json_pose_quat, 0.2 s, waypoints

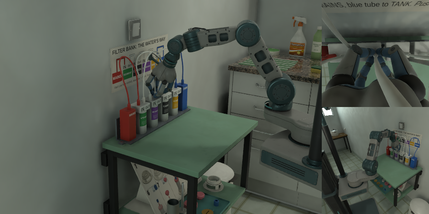R 674 272 161, 42 10 -90, -43 -85 -30, 8, tips 0 -14 156, 15 0 157, 0 13 156, -13 0 157. Camera -654 1367 719, 72 -61 -34, -65 -76 1
{"arm": {"position": [0.674, 0.272, 0.161], "rotation": [0.107, -0.942, 0.249, -0.197], "gripper": 0.008, "thumb": [0.000, -0.014, 0.156], "index": [0.015, 0.000, 0.157], "middle": [0.000, 0.013, 0.156], "ring": [-0.013, 0.000, 0.157]}}

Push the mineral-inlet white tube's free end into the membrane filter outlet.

{"arm": {"position": [0.674, 0.272, 0.162], "rotation": [0.105, -0.942, 0.249, -0.196], "gripper": 0.000, "thumb": [0.000, -0.013, 0.153], "index": [0.006, 0.000, 0.150], "middle": [0.000, 0.006, 0.150], "ring": [-0.006, 0.000, 0.149]}}
